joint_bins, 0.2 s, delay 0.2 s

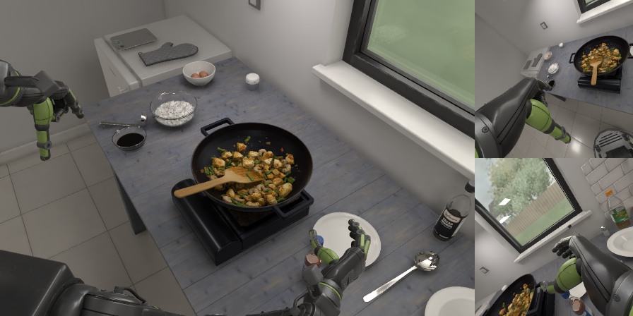R joints 23 22 77 120 -127 90 -141, 345 -579 305, 93 32 -20, 35 -93 15, 69, tips 15 5 125, 21 89 125, 4 89 125, -12 90 122, -27 88 109. L joints 151 7 -80 84 -66 104 -97, 290 -59 537, 0 0 -100, -100 0 0, 72, tips 15 12 123, 15 -106 124, 6 -44 75, -10 -40 66, -21 -39 60. Torso joints 459. Camera -163 -491 984, 70 16 -69, 22 -98 -1

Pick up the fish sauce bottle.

126 105 143 129 133 117 113 184 128 128 128 128 128 128 128 128 128 128 128 128 128 128 128 128 128 128 128 128 128 128 191 128 128 128 128 128 128 128 128 128 128 128 128 128 128 128 128
